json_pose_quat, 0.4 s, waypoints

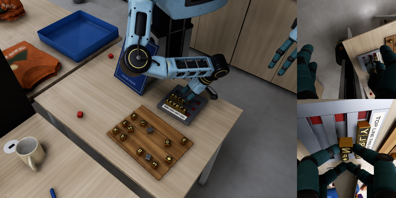R 270 -153 72, -34 -28 -90, 36 -92 15, 16, tips 19 -16 130, 19 16 131, -19 6 127, -19 -5 127. L 511 39 361, 0 0 -100, 0 -100 0, 112, tips 19 66 131, 19 -66 131, -19 -66 131, -19 66 131. Base. Camera 811 -626 836, -59 32 -75, 47 88 0
{"right": {"position": [0.270, -0.153, 0.072], "rotation": [0.114, 0.960, 0.165, -0.197], "gripper": 0.016, "thumb": [0.019, -0.016, 0.130], "index": [0.019, 0.016, 0.131], "middle": [-0.019, 0.006, 0.127], "ring": [-0.019, -0.005, 0.127]}, "left": {"position": [0.511, 0.039, 0.361], "rotation": [0.001, -1.000, 0.000, 0.001], "gripper": 0.112, "thumb": [0.019, 0.066, 0.131], "index": [0.019, -0.066, 0.131], "middle": [-0.019, -0.066, 0.131], "ring": [-0.019, 0.066, 0.131]}, "base": [0.000, 0.000, 0.000]}

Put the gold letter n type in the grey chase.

{"right": {"position": [0.267, -0.150, 0.071], "rotation": [0.115, 0.958, 0.174, -0.197], "gripper": 0.002, "thumb": [0.019, -0.002, 0.125], "index": [0.019, -0.007, 0.121], "middle": [-0.019, -0.005, 0.121], "ring": [-0.019, 0.007, 0.122]}, "left": {"position": [0.511, 0.038, 0.360]}, "base": [0.000, 0.000, 0.001]}
